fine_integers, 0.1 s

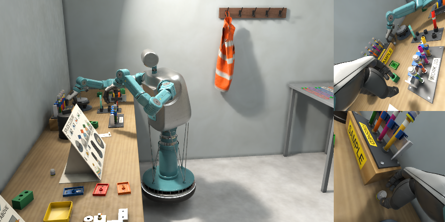R 727 -191 906, -1 0 -100, 97 26 -1, 33, tips 15 23 125, 21 71 125, 4 71 125. L 503 221 1048, 0 0 -100, -71 70 0, 33, tips 15 -23 125, 21 -71 125, 4 -71 126. Base. Camera 937 2237 1639, -36 -88 -31, -92 38 0
72725,-19125,90584,-19134,-24857,42,3332,1471,2272,12467,2122,7075,12538,376,7133,12529,50284,22144,104803,12069,-28960,-1,3276,1473,-2312,12462,2094,-7089,12531,379,-7087,12551,0,0,0

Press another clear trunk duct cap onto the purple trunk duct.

72769,-19057,89492,-19132,-24870,42,3375,1420,2225,12445,2120,7079,12535,378,7161,12554,50298,22144,104794,12068,-28961,-1,3291,1487,-2287,12464,2091,-7095,12529,382,-7093,12548,-1,-1,-1
